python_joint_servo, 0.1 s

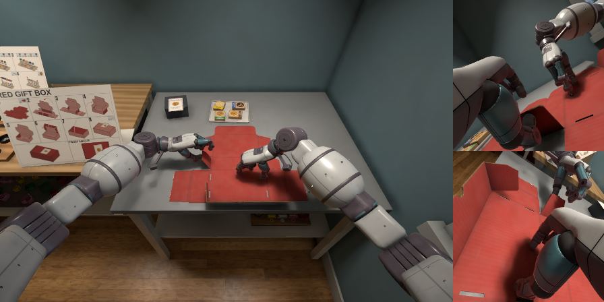R joints 35 31 -37 91 67 -70 -47, 621 -103 23, 1 1 -100, 25 97 1, 45, tips 21 13 153, 21 103 155, 8 54 92. L joints 45 33 -51 64 139 -58 -101, 703 84 67, 13 -70 -71, -12 70 -71, 22, tips 25 -31 132, 25 -91 135, 9 -54 93. Torso joints 569. Base. Head 0 48. Camera 101 1 747, 67 0 -74, 0 -100 0
right.servo_j([0.604, 0.533, -0.645, 1.581, 1.166, -1.217, -0.826])
right.gripper.move(0.045)
right.move_thumb(0.021, 0.013, 0.153)
right.move_index(0.021, 0.103, 0.155)
right.move_middle(0.008, 0.054, 0.092)
left.servo_j([0.785, 0.572, -0.888, 1.116, 2.432, -1.013, -1.763])
left.gripper.move(0.022)
left.move_thumb(0.025, -0.031, 0.132)
left.move_index(0.025, -0.091, 0.135)
left.move_middle(0.009, -0.054, 0.093)
torso.move(0.569)
base.move(0.000, 0.000, 0.000)
head.move(-0.001, 0.838)

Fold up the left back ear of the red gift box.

right.servo_j([0.605, 0.530, -0.654, 1.572, 1.149, -1.216, -0.826])
right.gripper.move(0.046)
right.move_thumb(0.022, 0.013, 0.153)
right.move_index(0.021, 0.104, 0.155)
left.servo_j([0.834, 0.575, -0.958, 1.196, 2.330, -0.899, -1.640])
left.gripper.move(0.028)
left.move_thumb(0.025, -0.024, 0.136)
left.move_index(0.024, -0.090, 0.135)
torso.move(0.567)
